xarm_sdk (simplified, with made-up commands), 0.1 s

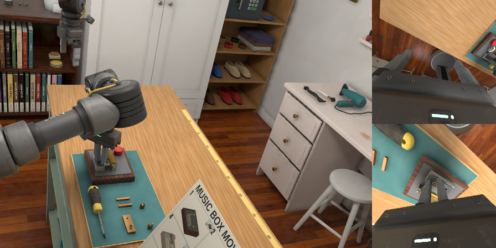R 510 -62 76, 0 0 -100, -53 85 0, 15. L 546 319 278, 0 0 -100, 0 -100 0, 110. Base. Camera -24 -1012 910, 59 63 -51, 79 -58 20
right.set_servo_cartesian([510.2, -61.8, 76.2, -179.8, 0.0, -148.1])
right.set_gripper_position(115)
left.set_servo_cartesian([546.5, 319.3, 278.0, 180.0, 0.0, 0.0])
left.set_gripper_position(850)
base.move(0.0, 0.0, 0.0)

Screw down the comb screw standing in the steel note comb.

right.set_servo_cartesian([509.7, -61.5, 77.1, -179.8, -0.1, -129.6])
right.set_gripper_position(176)
left.set_servo_cartesian([546.3, 319.4, 277.9, 180.0, 0.0, 0.0])
base.move(0.1, 0.0, 0.0)
